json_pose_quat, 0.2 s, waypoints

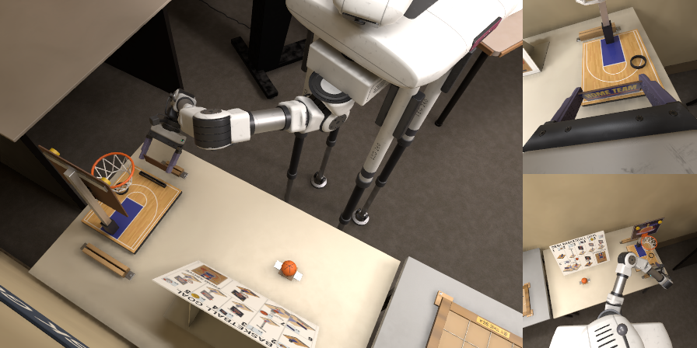R 656 -340 108, 80 24 -55, 28 -96 0, 99. Base. Camera 904 382 1220, -37 -35 -86, -72 70 2
{"arm": {"position": [0.656, -0.340, 0.108], "rotation": [0.067, -0.871, -0.127, -0.469], "gripper": 0.099}, "base": [0.000, 0.000, 0.000]}

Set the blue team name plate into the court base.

{"arm": {"position": [0.681, -0.343, 0.093], "rotation": [0.066, -0.868, -0.131, -0.475], "gripper": 0.089}}
